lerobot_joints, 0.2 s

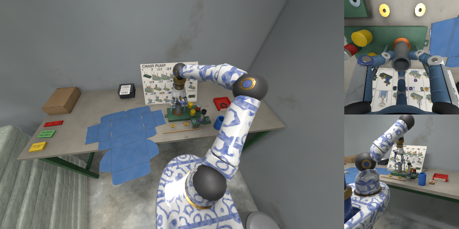R joints -135 -47 -109 96 -47 72 -21, 535 7 114, 1 0 -100, 53 85 0, 34, tips 0 -25 146, 21 12 146, -22 13 146. Torso joints 481. Base. Head -10 51. Camera 14 138 679, 62 -11 -78, -17 -99 0
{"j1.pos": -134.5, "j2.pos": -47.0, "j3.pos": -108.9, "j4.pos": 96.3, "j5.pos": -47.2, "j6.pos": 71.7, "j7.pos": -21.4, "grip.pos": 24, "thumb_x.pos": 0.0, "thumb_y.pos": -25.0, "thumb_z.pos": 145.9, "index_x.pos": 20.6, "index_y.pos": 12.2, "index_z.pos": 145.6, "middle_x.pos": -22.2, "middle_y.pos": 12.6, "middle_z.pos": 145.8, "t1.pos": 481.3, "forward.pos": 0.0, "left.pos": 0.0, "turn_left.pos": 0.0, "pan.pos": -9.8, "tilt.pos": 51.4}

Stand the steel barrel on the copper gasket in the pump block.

{"j1.pos": -134.5, "j2.pos": -47.0, "j3.pos": -108.7, "j4.pos": 96.2, "j5.pos": -47.1, "j6.pos": 71.8, "j7.pos": -21.5, "grip.pos": 13, "thumb_x.pos": 0.0, "thumb_y.pos": -10.2, "thumb_z.pos": 139.9, "index_x.pos": 2.3, "index_y.pos": 2.4, "index_z.pos": 136.0, "middle_x.pos": -3.2, "middle_y.pos": 1.2, "middle_z.pos": 136.0, "t1.pos": 481.1, "forward.pos": 0.0, "left.pos": 0.0, "turn_left.pos": 0.0, "pan.pos": -9.9, "tilt.pos": 51.2}
